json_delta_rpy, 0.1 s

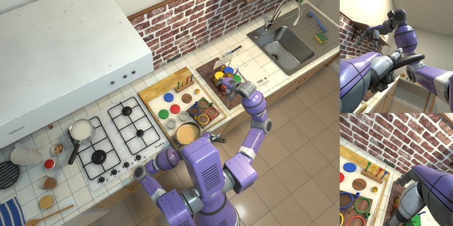R 480 -398 328, 7 -1 -100, 99 -8 7, 96, tips 15 -12 123, 24 101 126, 6 107 125, -10 40 66. L 245 -224 253, -51 -78 -35, -61 62 -49, 0, tips 66 -96 79, 22 -42 66, 5 -38 61, -12 -44 62. Base. Camera 114 193 1411, 34 -20 -92, -51 -86 1

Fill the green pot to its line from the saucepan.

{"left": {"position": {"x": 1.1, "y": 1.6, "z": 3.5}, "rotation": {"roll": -0.4, "pitch": 1.0, "yaw": 0.0}}}
